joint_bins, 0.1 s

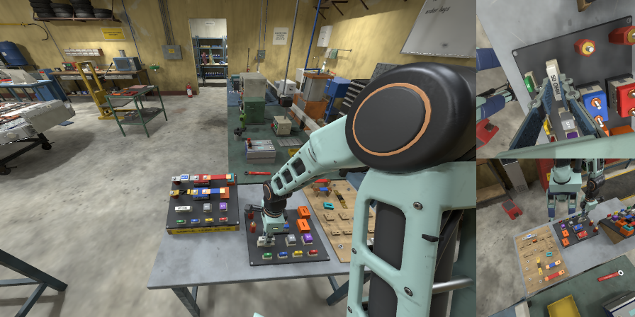R joints -18 23 13 129 -11 28 -75, 346 182 58, 0 0 -100, 90 43 0, 15. Torso joints 399. Base. Camera 1 168 691, 75 30 -59, 37 -93 0

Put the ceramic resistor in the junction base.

128 129 128 128 128 127 128 0 128 128 128 128
